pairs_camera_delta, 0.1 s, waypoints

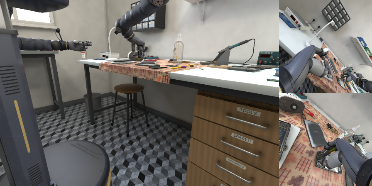R -6 -246 949, 12 91 39, 78 -33 53, 23, tips 15 28 124, 24 66 125, 6 66 125, -10 41 64, -22 38 58. L -383 -367 1048, 97 7 -23, -24 28 -93, 35, tips 15 -22 124, 24 -72 125, 6 -72 125, -10 -40 66, -22 -39 59. Base. Camera 856, 0 -96 -29

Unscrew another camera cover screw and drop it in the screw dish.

R: position x=+0 y=+5 z=+3 rotation rx=-0.3 ry=+16.3 rz=+5.4 grip=+1 thumb thumb_x=+0 thumb_y=+0 thumb_z=+0 index index_x=+0 index_y=+1 index_z=+0 middle middle_x=+0 middle_y=+0 middle_z=+0 ring ring_x=+0 ring_y=+0 ring_z=+2 little little_x=+0 little_y=+0 little_z=+1 | L: position x=+0 y=+0 z=+1 rotation rx=-0.1 ry=+0.0 rz=+0.0 grip=-1 thumb thumb_x=+0 thumb_y=-1 thumb_z=+0 index index_x=+0 index_y=+0 index_z=+0 middle middle_x=+0 middle_y=+0 middle_z=+0 ring ring_x=+0 ring_y=+0 ring_z=+0 little little_x=+0 little_y=+0 little_z=-1 | base forward=+0 left=+0 turn_left=+0.1
